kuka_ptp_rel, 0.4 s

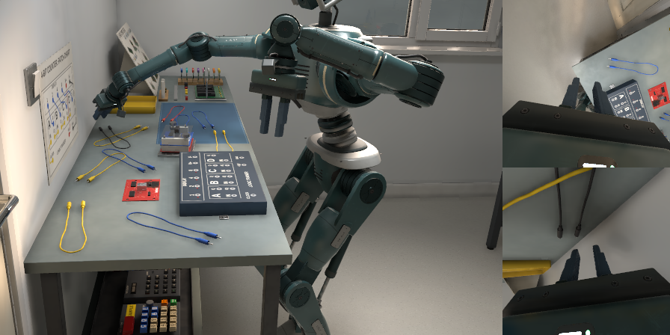R joints 87 44 -121 47 -117 50 87, 631 -583 65, 35 -59 -72, 87 50 1, 26. L joints 142 82 -120 111 -85 104 -118, 381 431 294, 14 10 -99, 58 -82 -1, 26. Torso joints 383. Base. Camera 835 1423 628, -36 -86 -36, -93 37 4

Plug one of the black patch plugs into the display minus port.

R: PTP_REL {A1 -3.99, A2 -3.46, A3 0.72, A4 -6.78, A5 0.92, A6 -1.54, A7 0.62}
L: PTP_REL {A1 -0.05, A2 -0.03, A3 -0.03, A4 -0.07, A5 -0.01, A6 -0.06, A7 -0.05}
